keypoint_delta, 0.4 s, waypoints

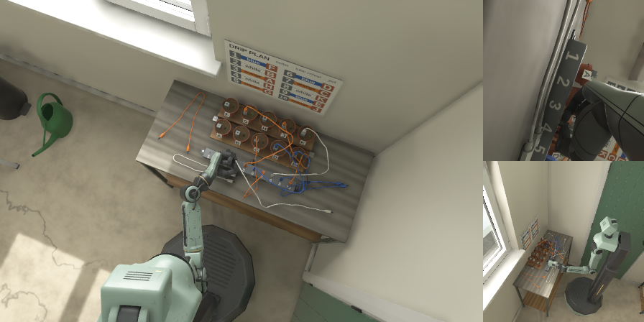R -22 1475 369, 93 33 14, -13 -5 99, 1, tips 20 42 128, 24 70 132, 8 54 76, -14 51 68. Base. Camera 1519, 0 97 24, 100 0 0

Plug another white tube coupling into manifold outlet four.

R501501501501500489498499511t502493500i500507499m500499507r501497509 B500500500
